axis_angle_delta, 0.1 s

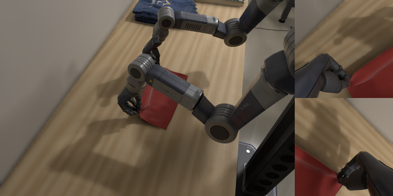R 517 -130 58, -34 0 -94, 94 1 -34, 0, tips 15 39 125, 21 51 126, 4 50 125, -13 47 122, -28 49 109. L 516 141 59, -34 0 -94, -94 0 34, 0, tips 14 -37 126, 22 -49 125, 4 -50 125, -12 -47 122, -28 -49 109. Base. Camera 280 662 778, 22 -61 -76, -95 -31 -3

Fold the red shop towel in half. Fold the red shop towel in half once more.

right position: 1.7 0.0 -1.5; rotation: 0.03 1.00 0.00 2.3; thumb: 0.2 1.5 -0.5; index: -0.1 -1.0 -0.3; middle: 0.1 -0.2 -0.1; ring: 0.0 0.0 0.0; little: 0.0 0.0 0.0
left position: 1.7 0.0 -1.6; rotation: 0.03 1.00 0.00 2.3; thumb: 0.2 -1.6 -0.5; index: -0.1 0.8 -0.3; middle: 0.0 0.3 -0.1; ring: 0.0 0.0 0.0; little: 0.0 -0.1 0.0
base: 0.0 0.0 0.0
